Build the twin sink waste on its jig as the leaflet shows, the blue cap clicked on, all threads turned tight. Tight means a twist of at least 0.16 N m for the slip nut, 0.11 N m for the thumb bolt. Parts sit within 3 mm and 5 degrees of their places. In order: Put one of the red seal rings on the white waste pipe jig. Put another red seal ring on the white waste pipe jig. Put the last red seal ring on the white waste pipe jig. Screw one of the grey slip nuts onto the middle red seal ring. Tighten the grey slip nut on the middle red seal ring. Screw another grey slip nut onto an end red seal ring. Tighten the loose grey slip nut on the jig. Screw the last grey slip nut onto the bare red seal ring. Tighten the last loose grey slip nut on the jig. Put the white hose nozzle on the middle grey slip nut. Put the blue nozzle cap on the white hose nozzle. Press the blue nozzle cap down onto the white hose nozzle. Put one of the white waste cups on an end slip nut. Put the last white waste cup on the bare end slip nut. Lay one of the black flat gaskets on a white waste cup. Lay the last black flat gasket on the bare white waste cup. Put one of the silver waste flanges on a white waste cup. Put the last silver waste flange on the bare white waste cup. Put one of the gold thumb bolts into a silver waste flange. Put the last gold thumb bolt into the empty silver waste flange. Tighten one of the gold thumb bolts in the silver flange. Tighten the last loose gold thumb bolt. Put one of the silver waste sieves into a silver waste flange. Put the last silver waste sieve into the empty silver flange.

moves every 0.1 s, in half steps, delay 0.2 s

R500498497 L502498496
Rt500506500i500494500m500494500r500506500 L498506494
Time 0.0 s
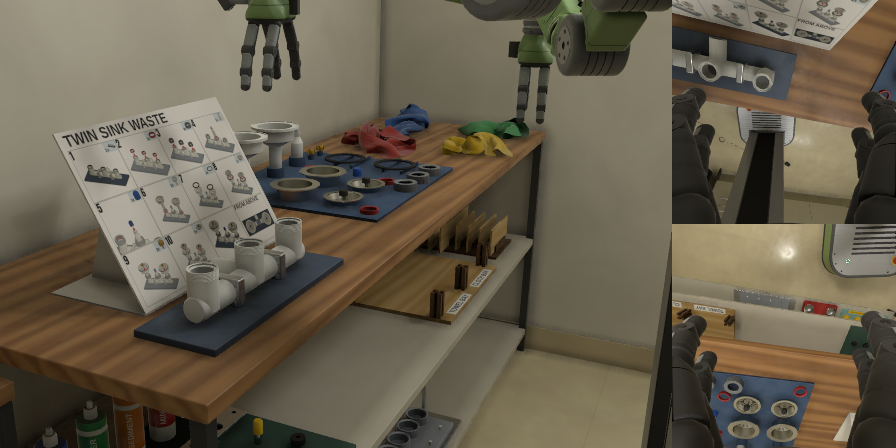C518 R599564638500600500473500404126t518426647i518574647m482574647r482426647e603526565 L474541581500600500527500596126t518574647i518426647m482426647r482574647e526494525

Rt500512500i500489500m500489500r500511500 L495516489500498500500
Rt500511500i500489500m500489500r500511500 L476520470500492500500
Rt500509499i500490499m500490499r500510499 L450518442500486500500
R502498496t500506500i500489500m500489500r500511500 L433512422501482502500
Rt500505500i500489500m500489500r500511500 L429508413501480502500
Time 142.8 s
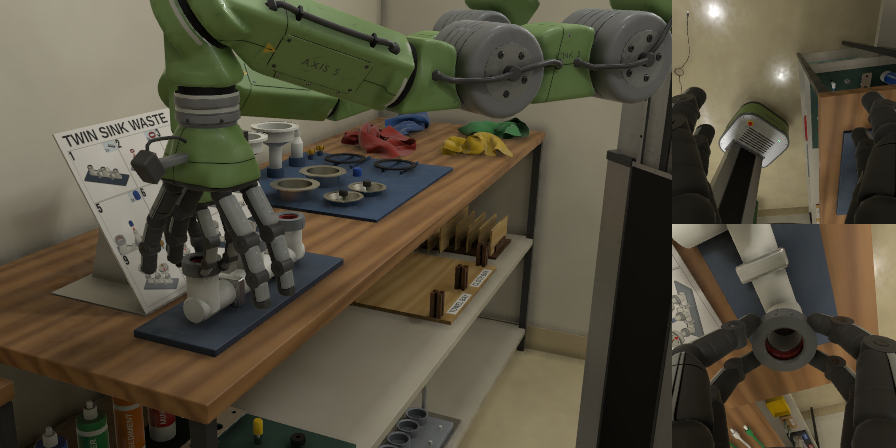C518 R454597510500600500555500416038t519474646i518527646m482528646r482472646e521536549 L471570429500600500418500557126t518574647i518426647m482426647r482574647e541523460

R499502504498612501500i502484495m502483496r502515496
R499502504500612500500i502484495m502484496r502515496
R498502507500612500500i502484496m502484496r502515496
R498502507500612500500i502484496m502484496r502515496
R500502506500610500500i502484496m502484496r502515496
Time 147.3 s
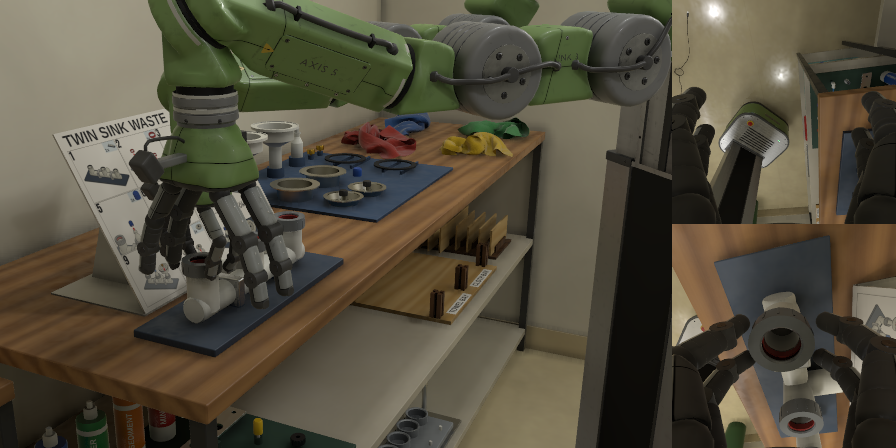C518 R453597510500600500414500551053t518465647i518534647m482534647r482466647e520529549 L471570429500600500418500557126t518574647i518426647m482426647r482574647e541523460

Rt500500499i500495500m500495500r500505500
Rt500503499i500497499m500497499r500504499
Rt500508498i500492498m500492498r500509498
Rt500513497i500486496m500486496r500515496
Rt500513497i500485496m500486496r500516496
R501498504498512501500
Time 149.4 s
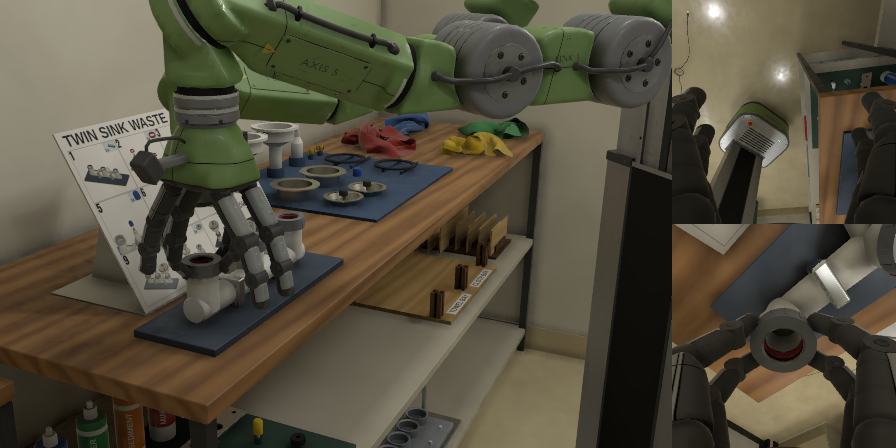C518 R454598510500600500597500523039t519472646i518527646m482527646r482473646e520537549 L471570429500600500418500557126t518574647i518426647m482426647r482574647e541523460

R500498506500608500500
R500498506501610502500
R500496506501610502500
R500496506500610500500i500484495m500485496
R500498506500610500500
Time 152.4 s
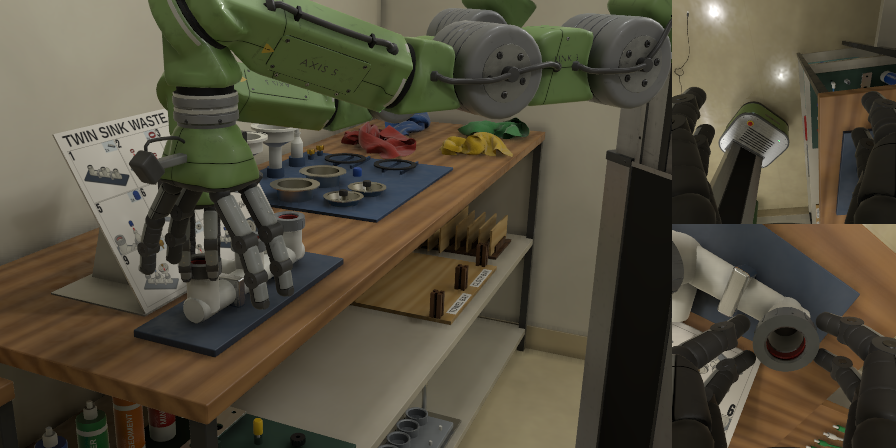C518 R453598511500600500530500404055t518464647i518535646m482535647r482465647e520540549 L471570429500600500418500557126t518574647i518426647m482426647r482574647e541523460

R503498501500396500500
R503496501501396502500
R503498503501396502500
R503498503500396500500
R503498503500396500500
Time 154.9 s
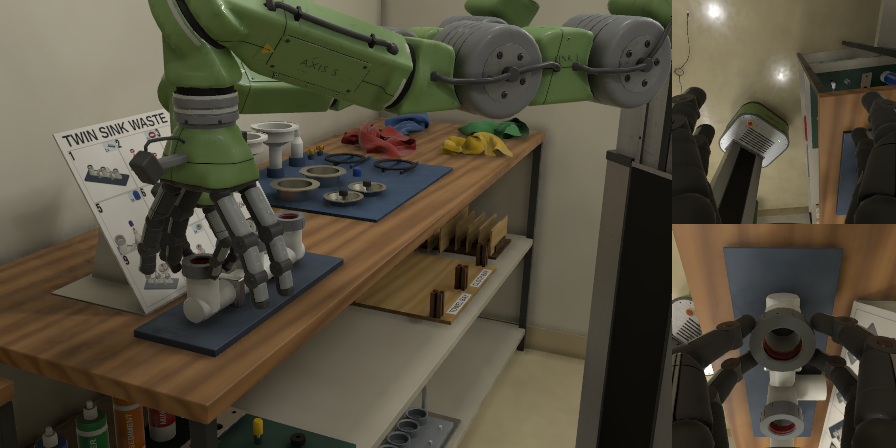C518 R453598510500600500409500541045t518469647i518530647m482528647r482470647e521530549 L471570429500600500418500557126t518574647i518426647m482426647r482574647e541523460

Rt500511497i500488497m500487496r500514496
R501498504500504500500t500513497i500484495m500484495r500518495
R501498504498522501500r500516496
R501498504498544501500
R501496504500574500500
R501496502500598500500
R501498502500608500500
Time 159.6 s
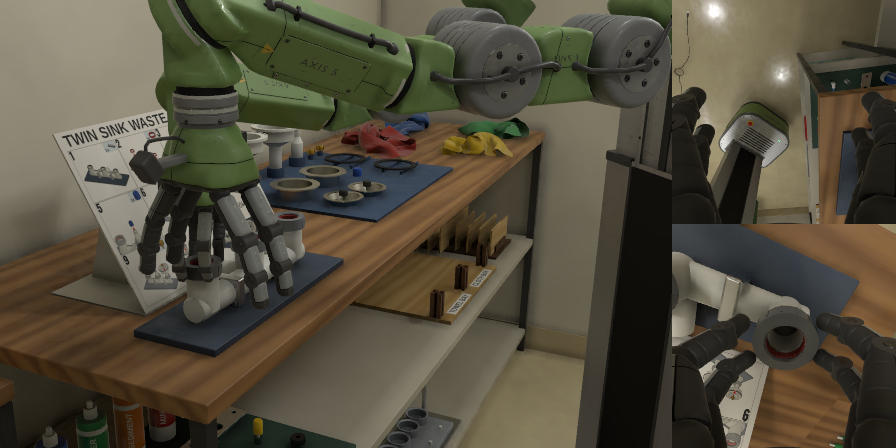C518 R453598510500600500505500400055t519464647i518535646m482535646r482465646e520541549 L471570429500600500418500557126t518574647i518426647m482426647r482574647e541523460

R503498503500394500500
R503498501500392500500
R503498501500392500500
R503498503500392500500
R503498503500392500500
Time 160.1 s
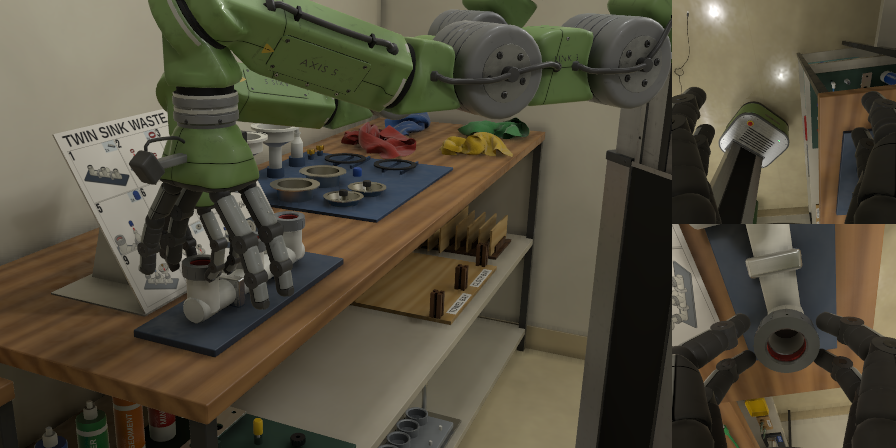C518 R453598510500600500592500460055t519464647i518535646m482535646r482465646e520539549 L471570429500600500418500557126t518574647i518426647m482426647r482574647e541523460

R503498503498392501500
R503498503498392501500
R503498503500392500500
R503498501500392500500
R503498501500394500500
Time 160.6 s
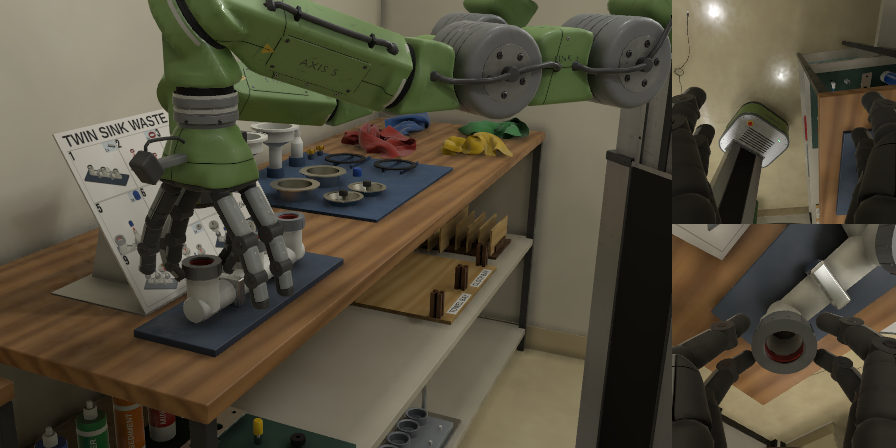C518 R453598510500600500583500556055t519464647i518535646m482535646r482465646e521537550 L471570429500600500418500557126t518574647i518426647m482426647r482574647e541523460

R503498503500394500500
R503498503500392500500
R503498503500392500500
R503498501498392501500
R503498501498394501500
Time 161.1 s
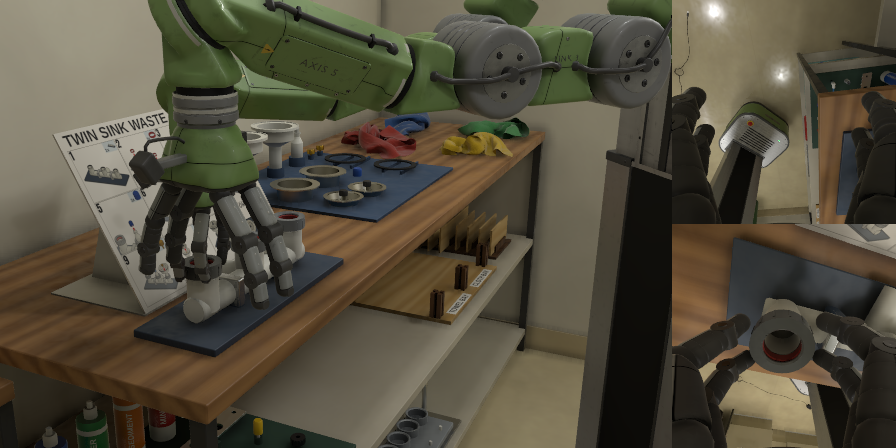C518 R453598510500600501497499600055t519464647i518535646m482535646r482465646e520534549 L471570429500600500418500557126t518574647i518426647m482426647r482574647e541523460

R501498504500410500500
R503498503500430500500t500503500i500498500m500498500r500503500
R503496503500454500500t500505500i500496500m500496500r500505500
R503498503500476500500m500496500
R501498502500490500500t500505500i500496500m500496500r500505500
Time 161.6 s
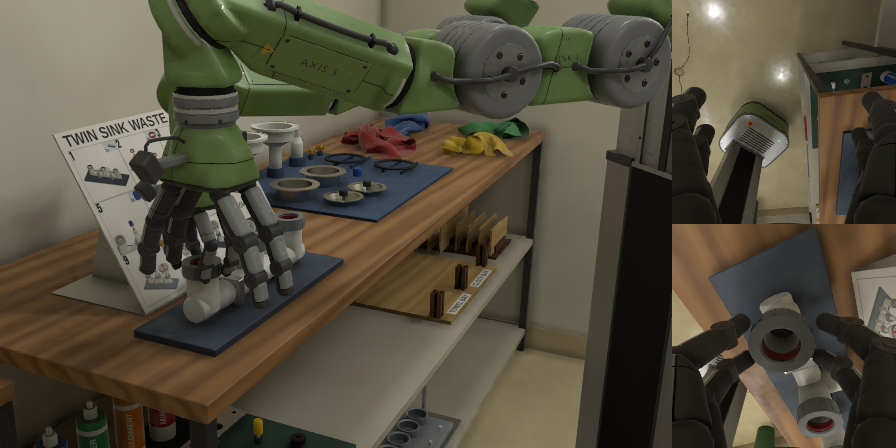C518 R453598510500600500425500566053t519466647i518534646m482534646r482466646e520531549 L471570429500600500418500557126t518574647i518426647m482426647r482574647e541523460

Rt499500500i500496500m500496500r500505500
R503498503i500496500m500496500r500499500
Rt500499500i500496500m500496500r500499500
Rt500506499i500495499m500495499r500507499
Rt500511498i500489498m500489498r500514497
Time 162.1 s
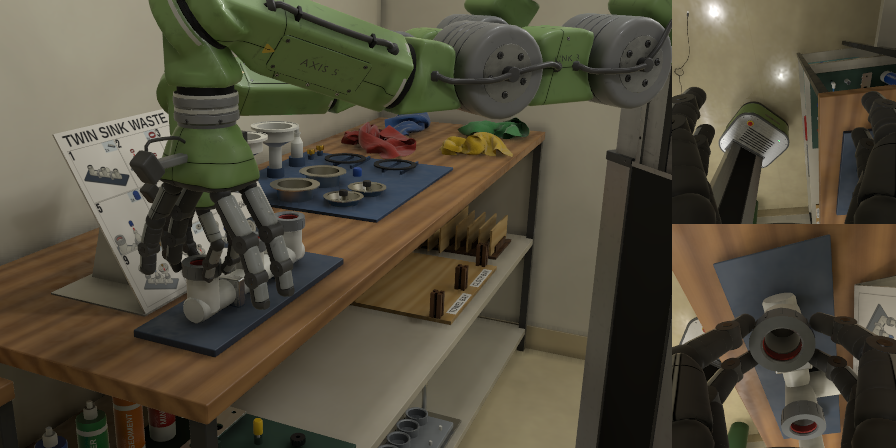C518 R453598510500600500420500560045t518468647i518529646m482528646r482469647e520531549 L471570429500600500418500557126t518574647i518426647m482426647r482574647e541523460

Rt500514497i500485496m500485496r500519495
R504496505
Ri500485496r500516496
hold
hold
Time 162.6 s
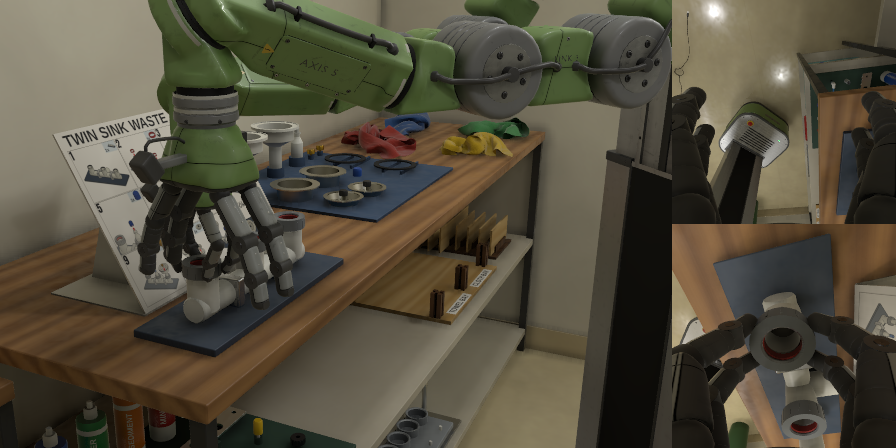C518 R453598510500600500420500560041t519471647i518527646m482526646r482472646e521531549 L471570429500600500418500557126t518574647i518426647m482426647r482574647e541523460

R504496505499522503500
R502496506499548503500
R502496506500576500500
R502496506500598500500
R502496506500610500500
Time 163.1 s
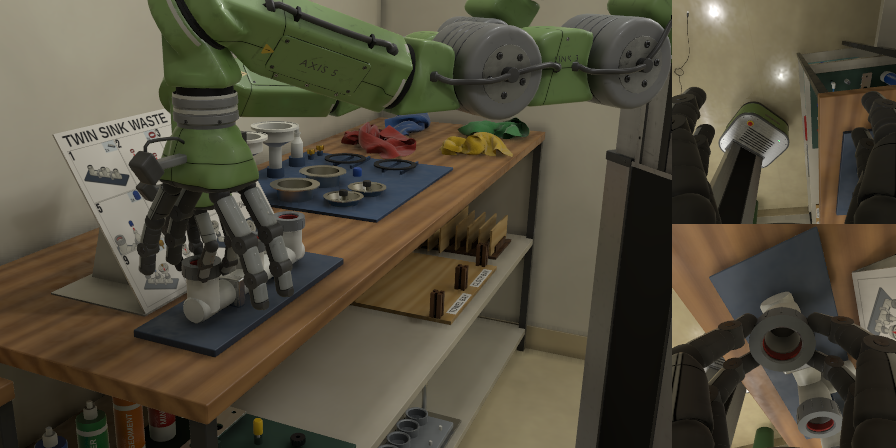C518 R454598510500600500444500583041t519471647i518527646m482526646r482471646e521533550 L471570429500600500418500557126t518574647i518426647m482426647r482574647e541523460

R502496506500612500500
R502496506500612500500
R500496506501610502500
R500496506501610502500
R500496506500612500500
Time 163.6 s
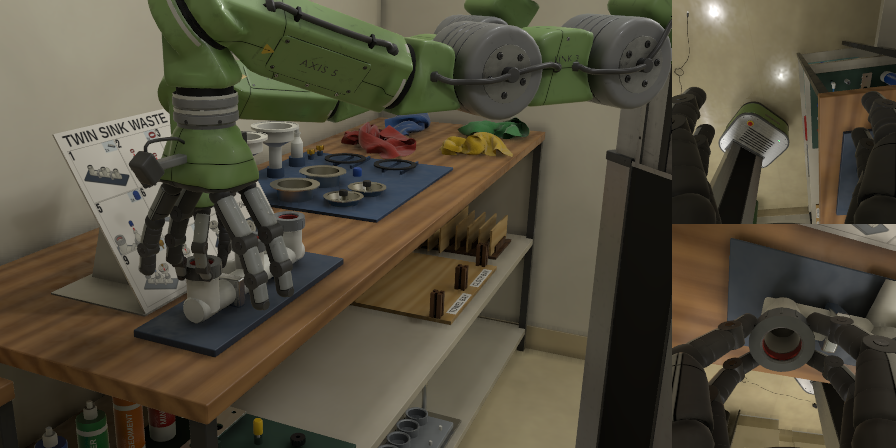C518 R454598510500600500540500592040t519471647i518527646m482526646r482471646e521536550 L471570429500600500418500557126t518574647i518426647m482426647r482574647e541523460

R500496506500612500500
R500496506500612500500
R500496506501612502500
R499496509501610502500
R501496508500610500500
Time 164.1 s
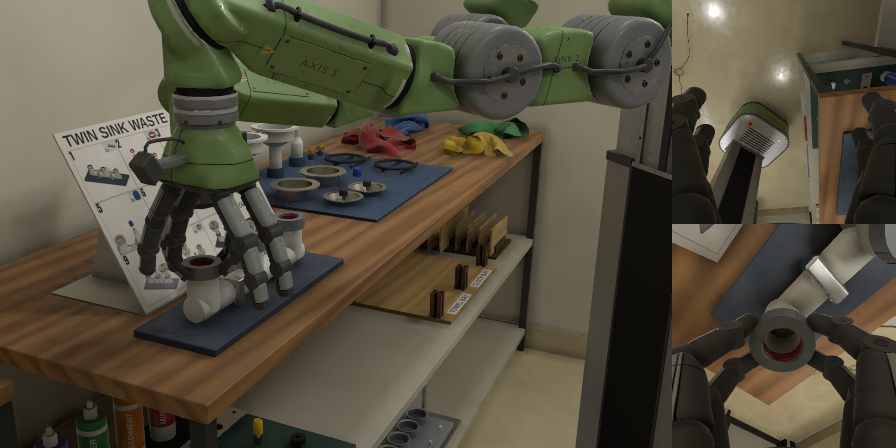C518 R454598510500600500599500513040t519471647i518527646m482526646r482471646e521539550 L471570429500600500418500557126t518574647i518426647m482426647r482574647e541523460

R501496508500612500500
R501496508500612500500
R501496508500612500500
R501496510500612500500
R502494508500612500500
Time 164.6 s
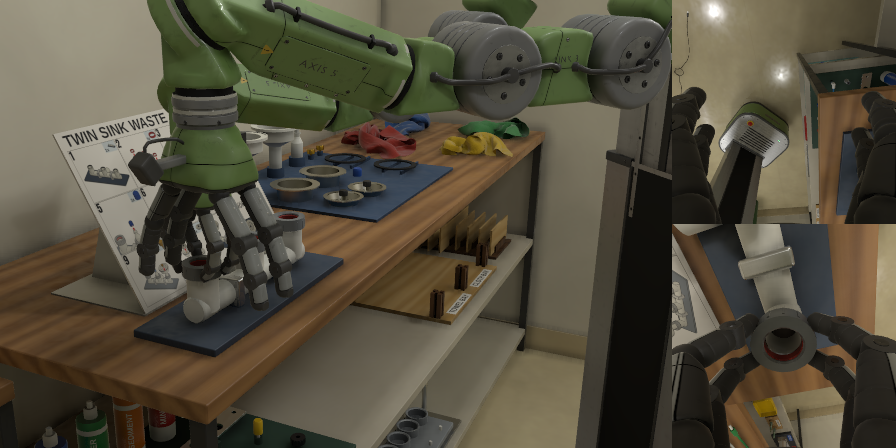C518 R454598510500600500563500422040t519472646i518528646m482527646r482472646e521541550 L471570429500600500418500557126t518574647i518426647m482426647r482574647e541523460

R502494508500610500500
R502496508500608500500
R502494508500594500500
R502494508502576499500t500509497i501484495m501483495r501512496
R502496506502562499500i501484495m501482494r501512496
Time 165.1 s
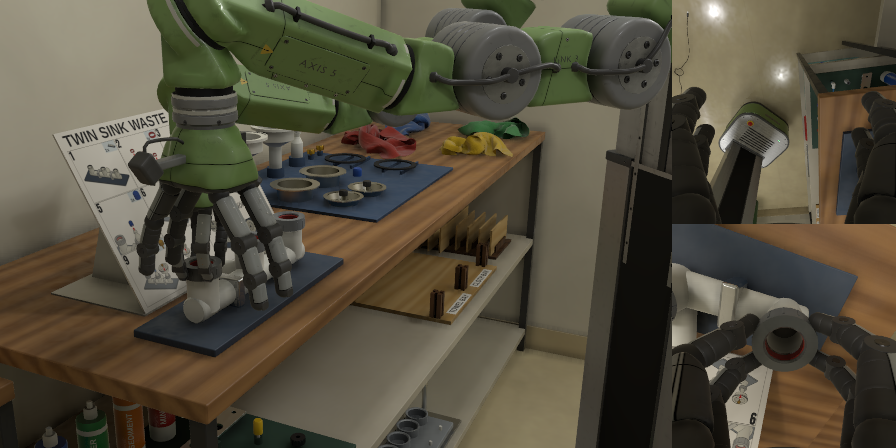C518 R454598510500600500472500404040t519473646i518529646m482528646r482474646e521542550 L471570429500600500418500557126t518574647i518426647m482426647r482574647e541523460

R500496506500554500500
R502496508500546500500
R502496508500538500500
R504496505500524500500i501484496m501484496r501509498
Ri501483496m501486497r501507498
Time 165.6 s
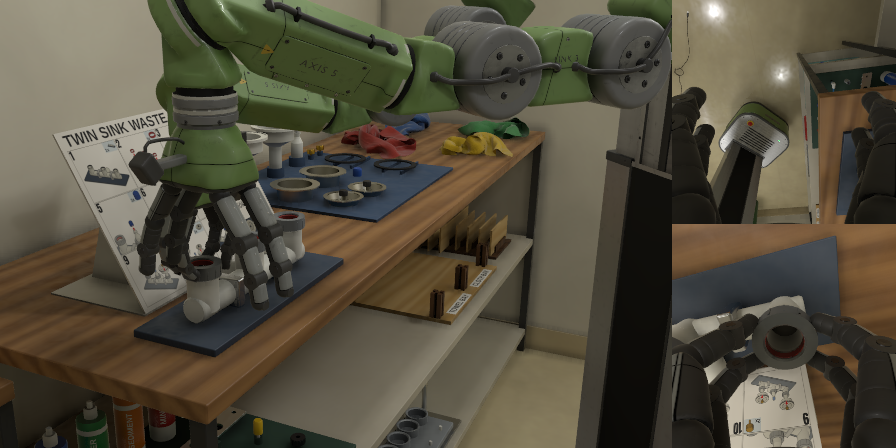C518 R453598511500600500434500425042t519471646i518529646m482526645r482476645e520542550 L471570429500600500418500557126t518574647i518426647m482426647r482574647e541523460

hold
R508496504500506500500
hold
R506496504500506500500
Rt500509498i501487497m501490497r501505499
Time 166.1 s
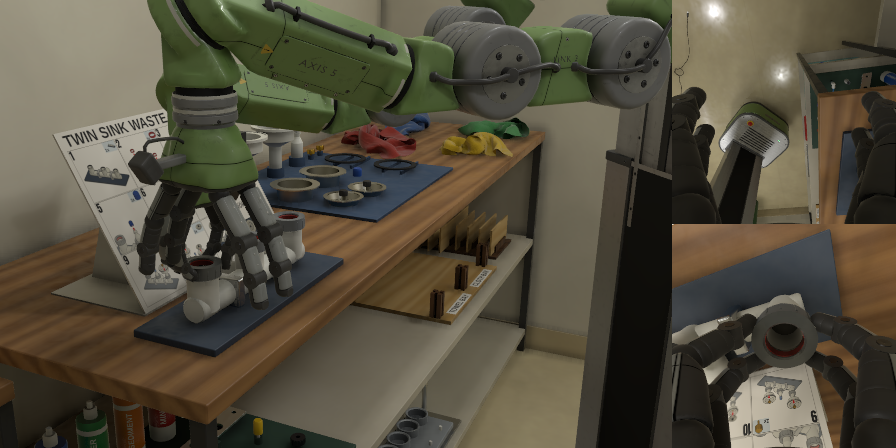C518 R453598511500600500432500427043t519471646i518530646m482525646r482476645e520542550 L471570429500600500418500557126t518574647i518426647m482426647r482574647e541523460

Rt500503499i500496499m500497499r500502499
Rt500499500i500501500m500501500r500499500
Rt500499500i500501500m500501500r500499500
Rt500498500i500501500m500501500r500499500
Rt500497500i500501500m500501500r500498500
Rt500495500i500504500m500506500r500493500
Rt500497500i500504500m500507500r500491500
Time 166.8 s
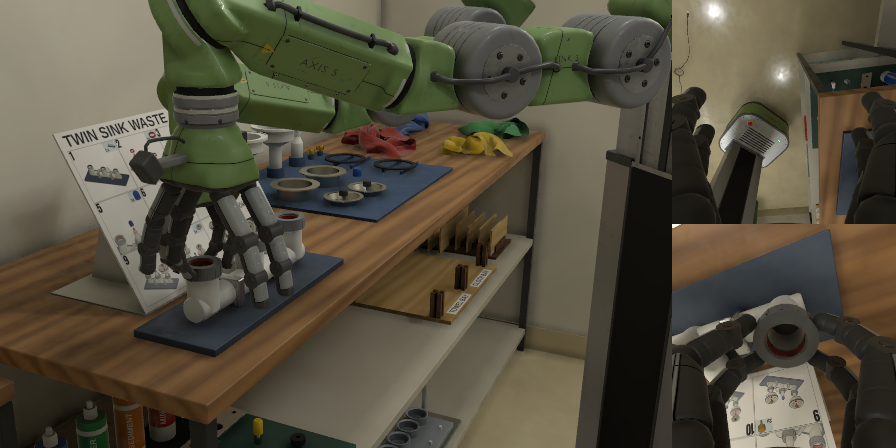C518 R453598511500600500430500428048t519469646i518533647m482529646r482474646e521542550 L471570429500600500418500557126t518574647i518426647m482426647r482574647e541523460

Rt500498500i500504500m500507500
Ri500501500m500503500
R503496501i500499500r500498501
R503486501
R504474507t500502500i500497500m500498500r500502500
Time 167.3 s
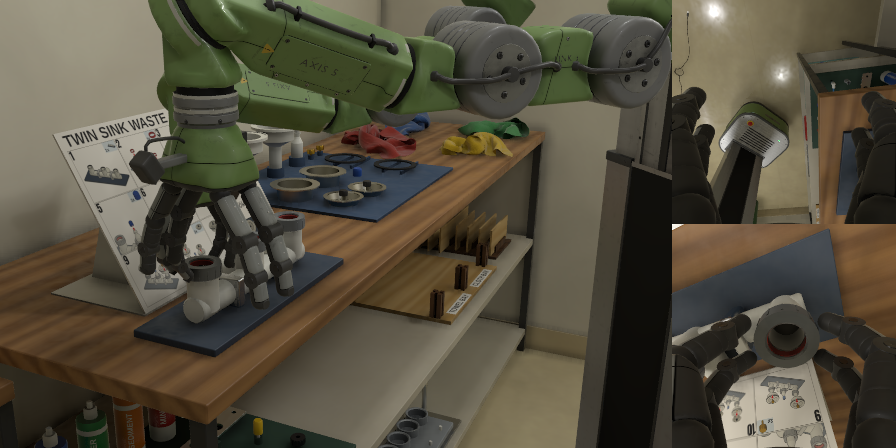C518 R453598511500600500430500429056t519465646i518537646m482536646r482465646e520542550 L471570429500600500418500557126t518574647i518426647m482426647r482574647e541523460

R511462528500498500500t500508500i500492500m500492500r500508500
R519454551500496500500t500511500i500488500m500488500r500512500
R522456567500494500500t500504500i500496500m500496500r500504500
R521462571500492500500t500504499i500493499m500494499r500506499
R515474558t500501500i500498500m500499500r500502500
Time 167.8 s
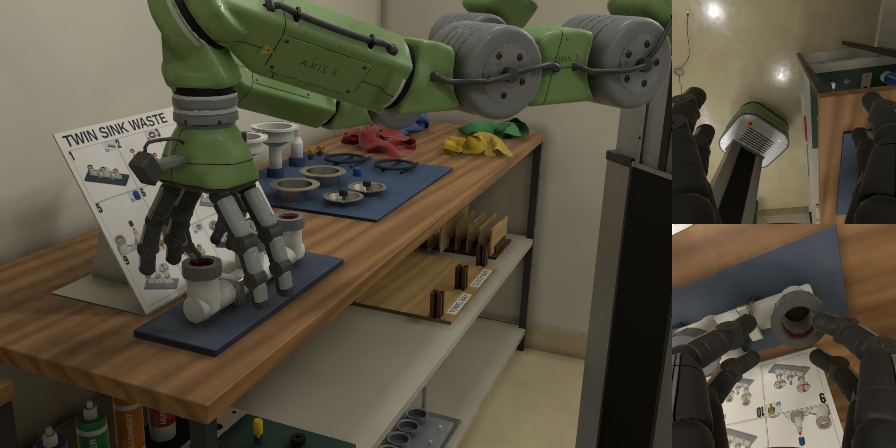C518 R456589518499600500431500427038t519474646i518528647m482528646r482473647e523546555 L471570429500600500418500557126t518574647i518426647m482426647r482574647e541523460

R510484537501496497500t500504500i500496500m500496500r500504500
R506490517t500501500i500497500m500497500r500503500
Rt500506499i500490498m500490498r500510498
Rt500499500i500499500m500500501r500501500
Rt500504499i500494498m500495499r500506498
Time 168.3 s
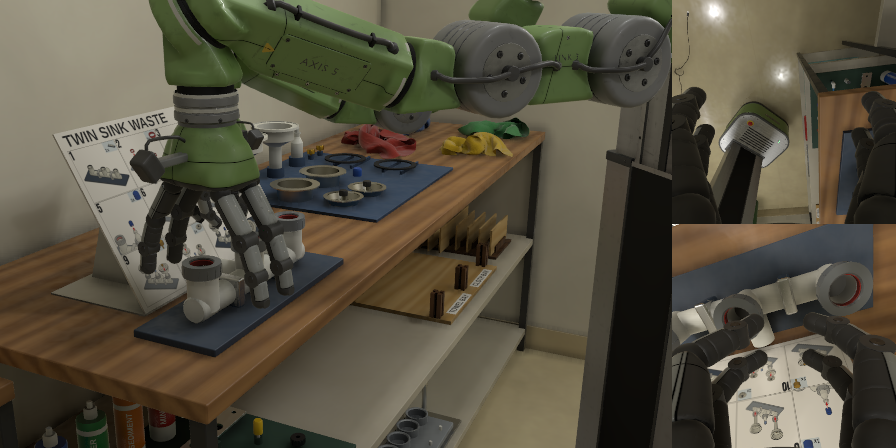C518 R458584528500600500434500425031t519476646i518523646m482523646r482477646e525546559 L471570429500600500418500557126t518574647i518426647m482426647r482574647e541523460

Rt500498501i500504501m500503501r500496501
Rt500499501 B497496500
Rm500503501 B493489500
B488480501
B483473501
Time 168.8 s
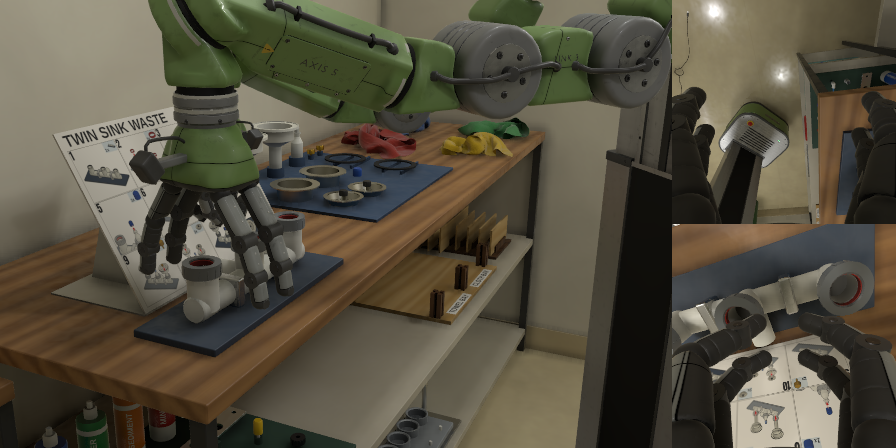C518 R459585529500600500434501425029t519477646i518522646m482522646r482478646e526546561 L471570430500600501418500557126t518574647i518426647m482426647r482574647e541523462

B478466500
B474459500
R504498505 B470453500
B467449501
B465446501
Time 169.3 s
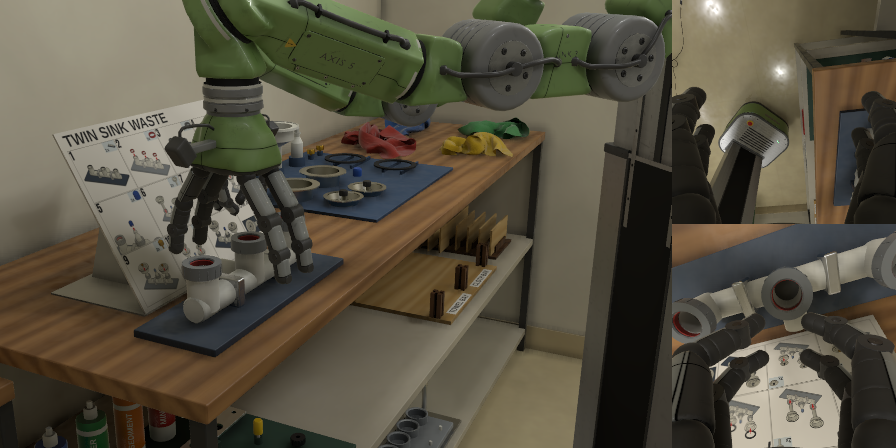C518 R464584549500600500434500424030t519477646i518523646m482523646r482478646e532546584 L477570450500600500418500557126t518574647i518426647m482426647r482574647e548523484

B464444501
B463442500
B463442500
B464443501
B465445501
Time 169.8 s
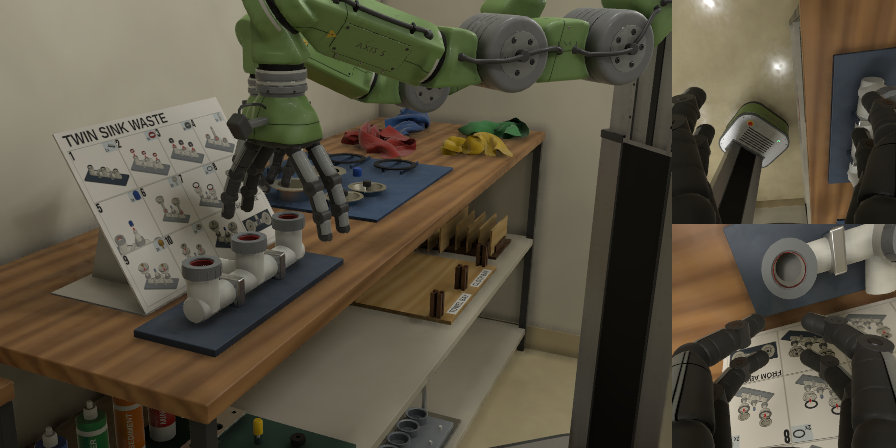C518 R474585583500600500435500424030t519477647i518523646m482523646r482477646e542546618 L487570485500600500418500557126t518574647i518426647m482426647r482574647e558523519

B467448500
B470453500
B473458501
B477464501
B481471500
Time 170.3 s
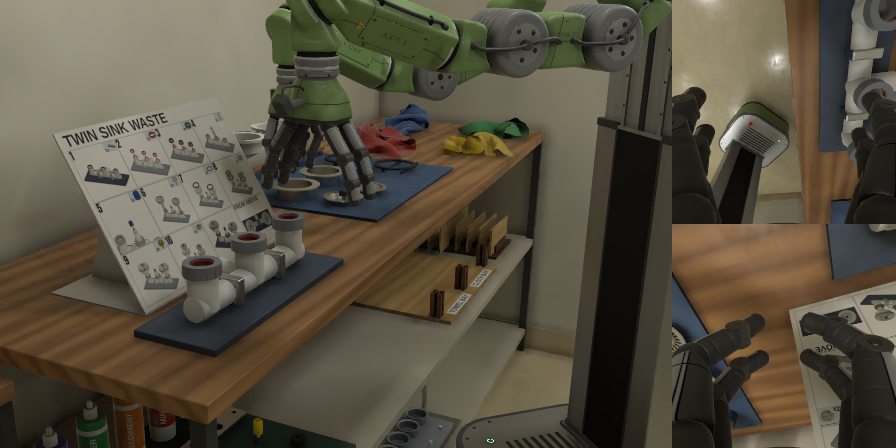C518 R483585616500600500435500424030t519477646i518523646m482523646r482477646e550546649 L496569517500600500417500556126t518574647i518426647m482426647r482574647e566523550

B486479500
B491486500
hold
hold
hold
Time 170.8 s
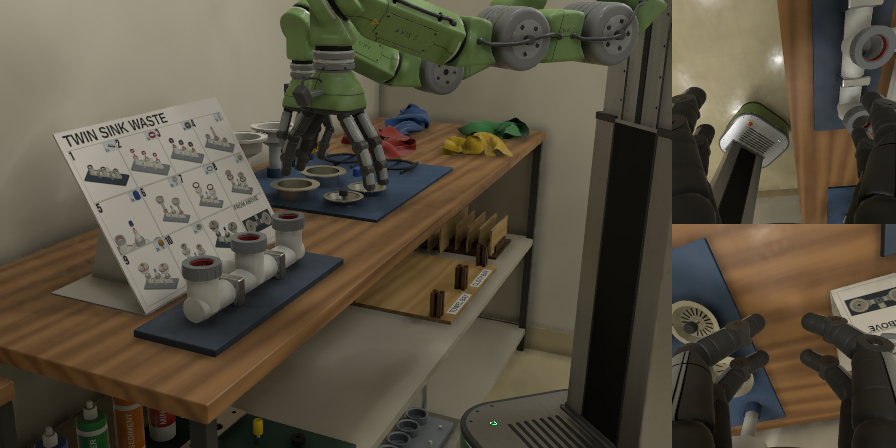C518 R487584630500600500435500424030t519477647i518523646m482523646r482477646e553546661 L501569532500600500417500556126t518574647i518426647m482426647r482574647e570523562

hold
hold
hold
hold
hold
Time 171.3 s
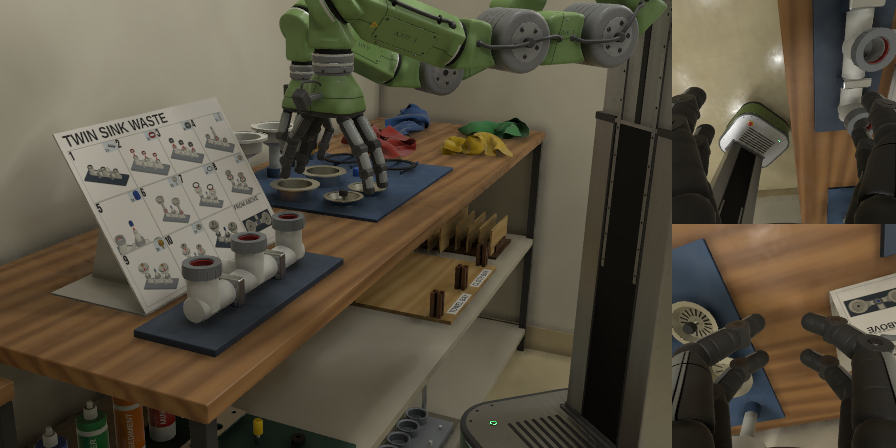C518 R487585629500600500435500424030t519477647i518523646m482523646r482477646e554546661 L500570530500600500417500556126t518574647i518426647m482426647r482574647e570523561

hold
hold
R502496518
R499494542
R496492573500496500500
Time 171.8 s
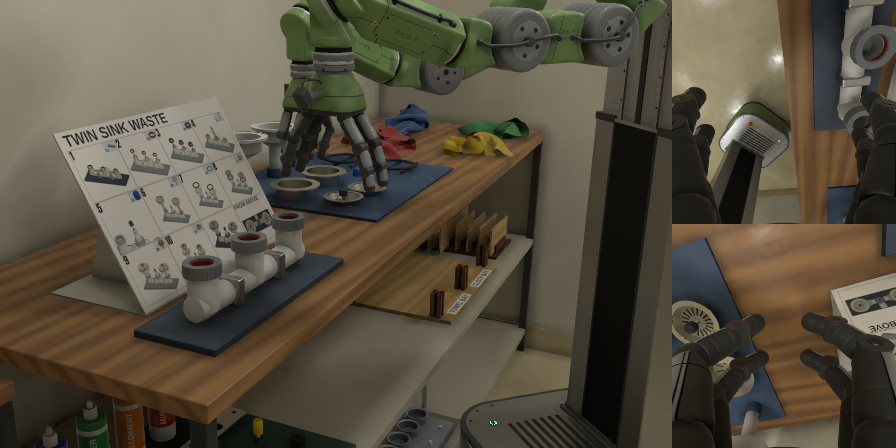C518 R487585630500600500435500424030t519477647i518523646m482523646r482477646e554546661 L500570530500600500417500556126t518574647i518426647m482426647r482574647e570523562

R493492597500494500500
R491490610500494500500
R490490612500492500500
R490490612502492499500
R492490612502492499500
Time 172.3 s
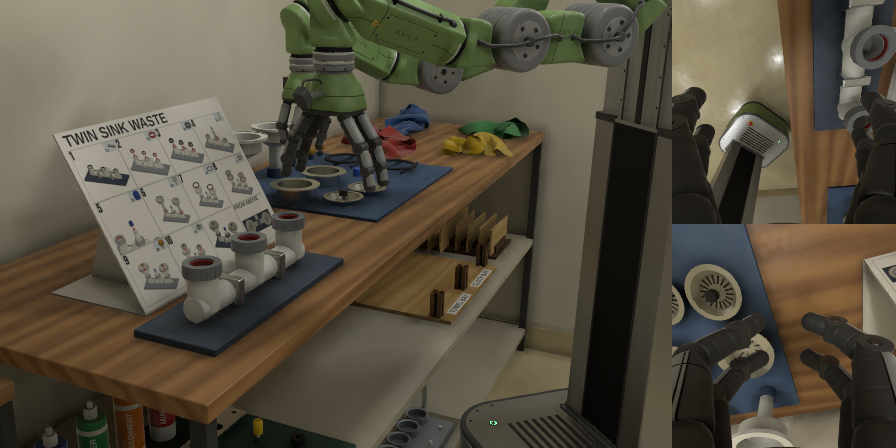C518 R485583652500600500438499421030t519477647i518523646m482523646r482477646e555547673 L500570531500600500417500556126t518574647i518426647m482426647r482574647e570523562

R491488610500492500500
R491490610500494500500
R490490612502494499500
R490490612502492499500
R490490612502492499500
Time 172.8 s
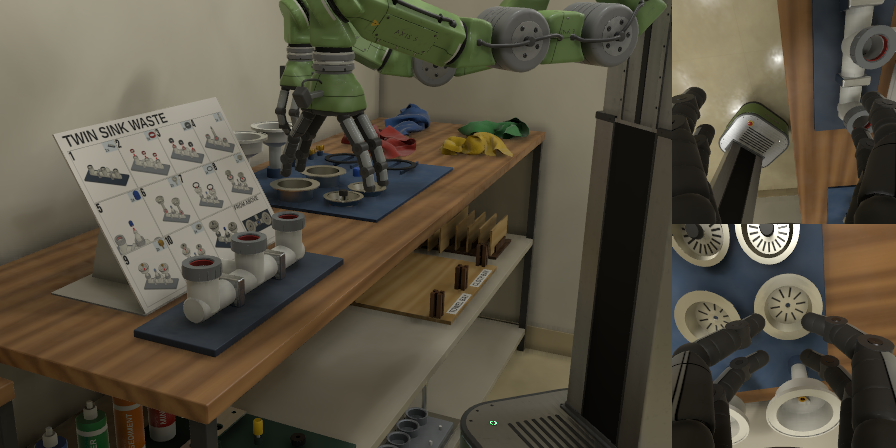C518 R482580683500600499444499417030t519477647i518523646m482523646r482477646e554544686 L500570531500600500417500556126t518574647i518426647m482426647r482574647e570523562

R491492610501492502500
R491492610501492502500
R492494612502492499500
R491498610502494499500
R491500610501494502500
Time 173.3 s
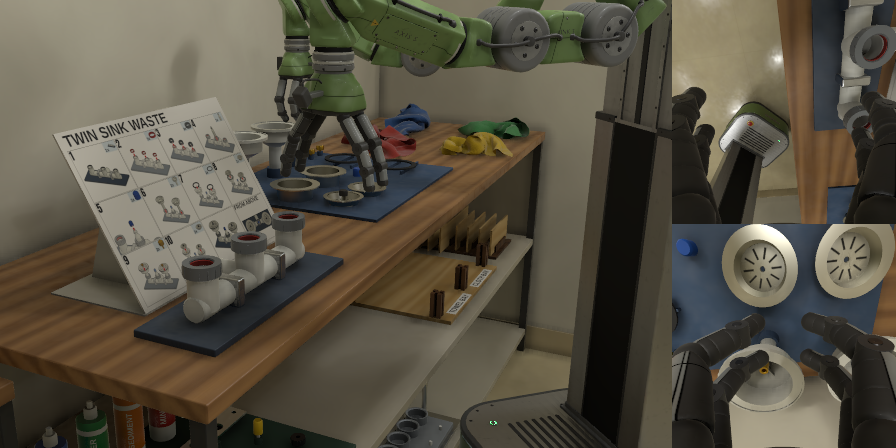C518 R479579713500600499451500413030t519477647i518523646m482523646r482477646e550539700 L500570531500600500417500556126t518574647i518426647m482426647r482574647e570523562

R491504610501492502500
R492512607503492501500
R492530599
R493546588501498502500
R495542563501498502500
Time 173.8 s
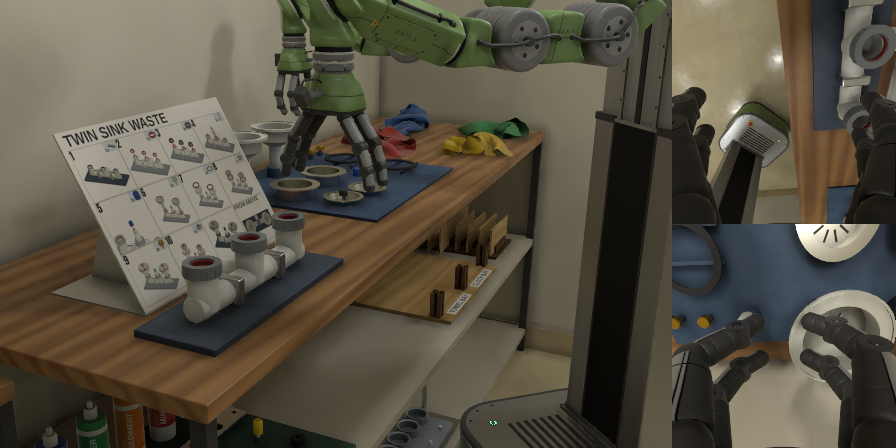C518 R476581743501600500457500410030t519477647i518523646m482523646r482477646e545534715 L500570531500600500417500556126t518574647i518426647m482426647r482574647e570523562

R499528536
R500512515
hold
R503498497
hold
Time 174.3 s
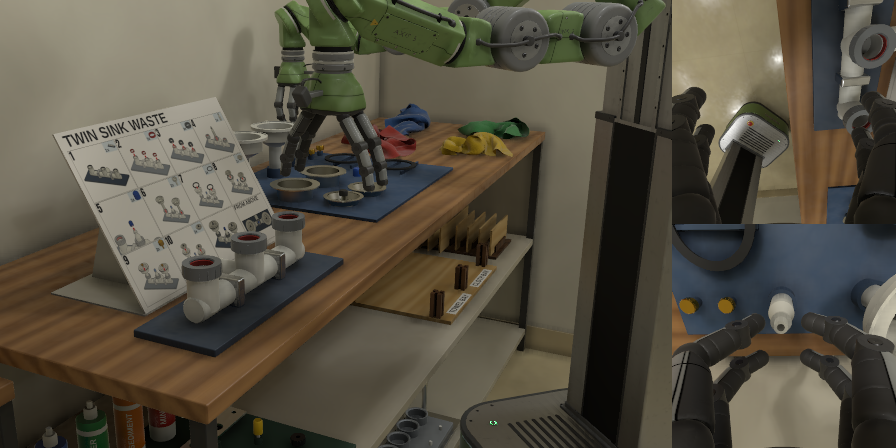C518 R474590756501600499457500410030t519477647i518523646m482523646r482477646e543532721 L500570531500600500417500556126t518574647i518426647m482426647r482574647e570523562

hold
hold
R503498497
R504498494
hold
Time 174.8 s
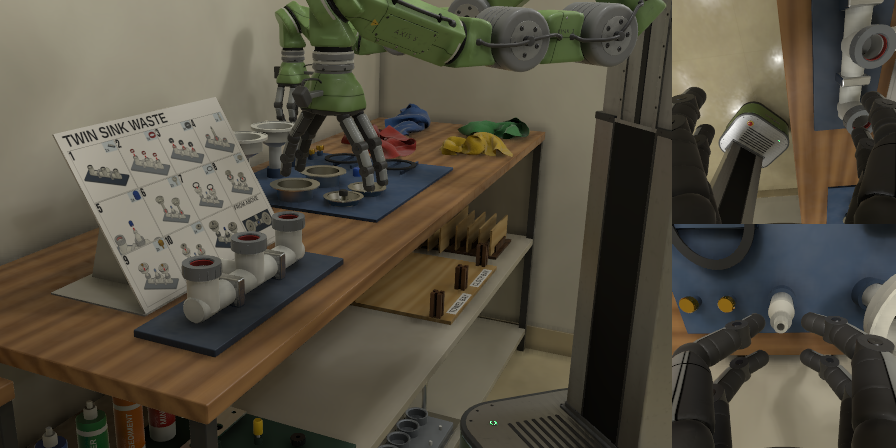C518 R474590756500600500457500410030t519477647i518523646m482523646r482477646e543532721 L500570531500600500417500556126t518574647i518426647m482426647r482574647e570523562

hold
hold
R506512500
R511532501
R511548501
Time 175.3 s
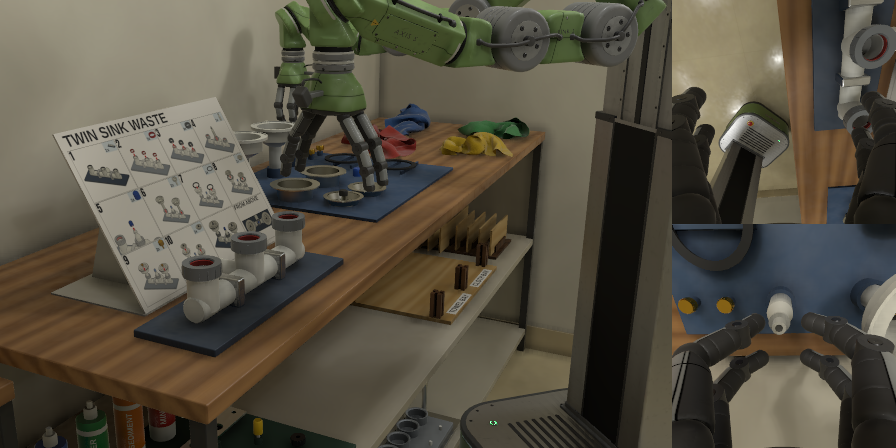C518 R475591755500600500457500410030t519477647i518523646m482523646r482477646e543533720 L500570531500600500417500556126t518574647i518426647m482426647r482574647e570523562

R509554501t500503500i500498500m500498500r500502500
R506548500t500505500i500495500m500495500r500504500
R506536498t500505500
R503518497t500505500i500495500m500495500r500504500
Rt500505500i500495500m500495500r500504500
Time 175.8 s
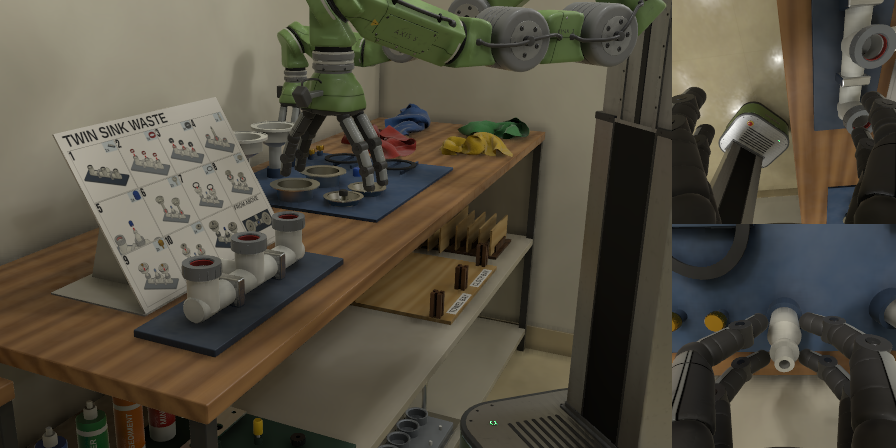C518 R476603756501600500457500410024t519481647i518520646m482520646r482480646e544536720 L500570531500600500417500556126t518574647i518426647m482426647r482574647e570523562

Rt500505500i500495500m500495500r500504500
R504496499t500505500i500495500m500495500r500504500
Rt500505500i500495500m500495500r500504500
Rt500499500i500495500m500500499r500504500
Rt500499500i500500499m500501500r500504500
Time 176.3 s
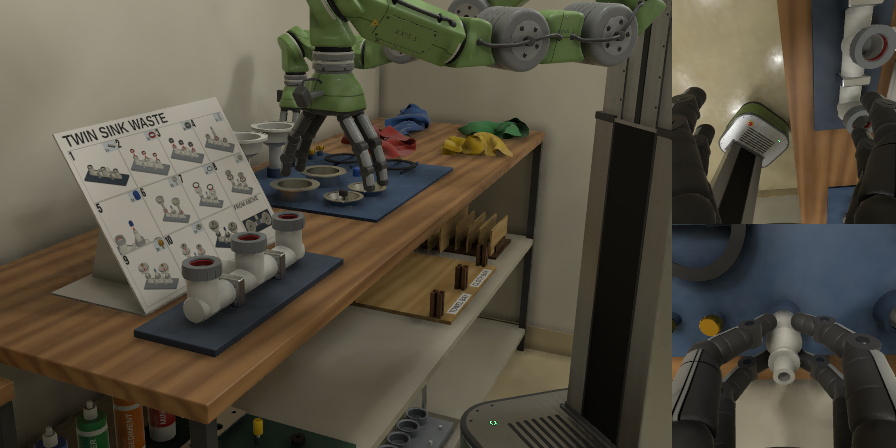C518 R476605756500600500457500410010t519488647i518513647m482513647r482486646e545537720 L500570531500600500417500556126t518574647i518426647m482426647r482574647e570523562

Rt500505498i500495498m500494498r500504498
Rt500511496i500487495m500486495r500511495
Rt500515494i500481491m500479491r500517492
R504494499t500510496i500485494m500485494r500514494
R504484499t499509496
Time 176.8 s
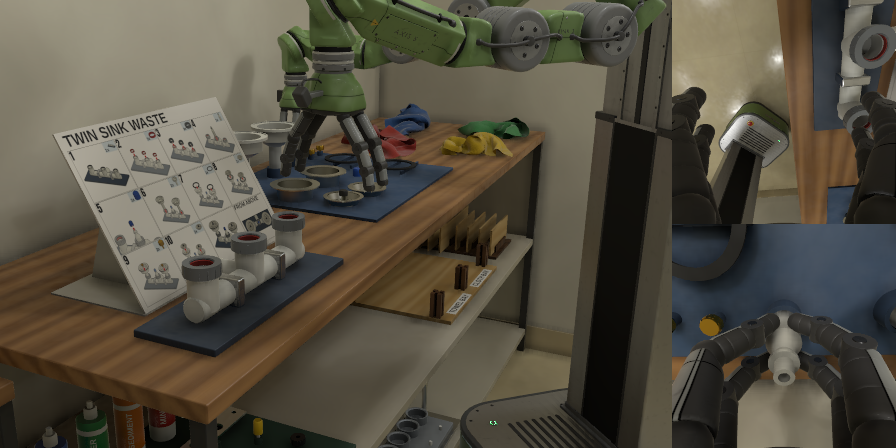C518 R476605756500600500457500410004t519490646i518510646m482510646r482488646e545537720 L500570531500600500417500556126t518574647i518426647m482426647r482574647e570523562

R505470496r500514494
R510454491
R518440484
R531432467500492500500t499510495i500484492m500485493r500516493
R543434451500484500500t499512495i500482491m500483492r500518492
